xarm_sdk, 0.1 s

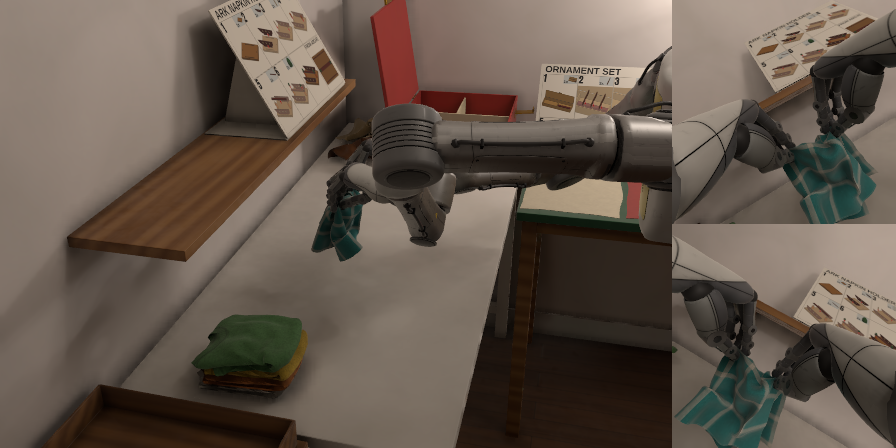R 709 -33 224, 59 31 -75, 74 18 65, 0, tips 17 41 134, 26 53 135, 7 55 136, -11 52 131. L 700 53 223, 64 -18 -75, -76 2 -65, 0, tips 18 -44 134, 26 -60 137, 6 -60 135, -11 -52 132. Base. Camera 125 1362 888, 37 -82 -45, -92 -39 -4
right.set_servo_cartesian([709.3, -32.7, 223.8, 139.1, -7.1, 109.5])
right.set_gripper_position(0)
right.move_thumb(17.0, 40.9, 133.8)
right.move_index(25.8, 53.1, 135.3)
right.move_middle(7.2, 54.7, 136.3)
right.move_ring(-11.2, 51.7, 131.0)
left.set_servo_cartesian([700.3, 53.3, 223.1, -139.1, -7.1, -97.9])
left.set_gripper_position(0)
left.move_thumb(17.5, -44.4, 134.3)
left.move_index(26.4, -59.6, 137.0)
left.move_middle(5.8, -60.2, 135.5)
left.move_ring(-11.2, -52.1, 131.8)
base.move(0.0, 0.0, 0.0)

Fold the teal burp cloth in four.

right.set_servo_cartesian([723.2, -27.6, 228.1, 132.4, -6.5, 109.8])
right.move_thumb(22.0, 80.9, 112.8)
right.move_index(18.0, 29.4, 122.2)
right.move_middle(5.2, 40.0, 127.9)
right.move_ring(-11.2, 51.9, 131.0)
left.set_servo_cartesian([713.0, 58.6, 227.5, -132.3, -6.0, -98.1])
left.move_thumb(22.8, -85.5, 110.8)
left.move_index(19.1, -32.0, 122.8)
left.move_middle(5.5, -47.2, 128.9)
left.move_ring(-11.2, -52.2, 131.3)
